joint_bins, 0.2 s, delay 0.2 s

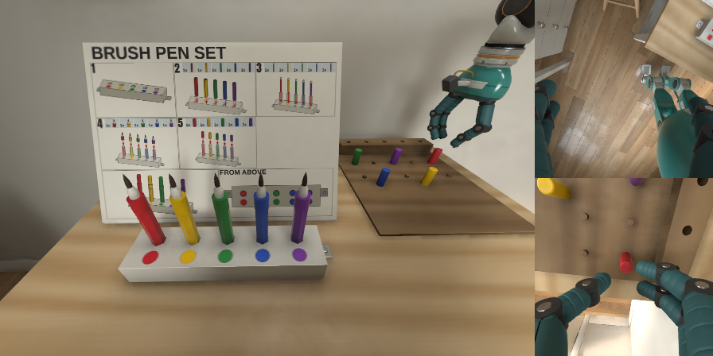R joints 41 87 -48 73 95 -74 9, 405 -599 82, 1 0 -100, 97 -23 1, 25, tips 0 -22 145, 12 20 147, -12 21 147. L joints 6 129 22 107 -47 94 -60, 313 358 418, 0 -1 -100, 1 -100 1, 126, tips 0 75 145, 12 -74 147, -12 -74 147. Torso joints 486. Base. Head -24 37. Camera 188 -36 278, 73 -33 -60, -41 -91 0

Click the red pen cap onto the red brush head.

125 122 127 124 125 133 128 50 128 128 128 128 128 128 128 128 128 128 128 128 128 128 128 128 255 128 128 128 128 128 128 128 128 128 128 128 128 128 128 128
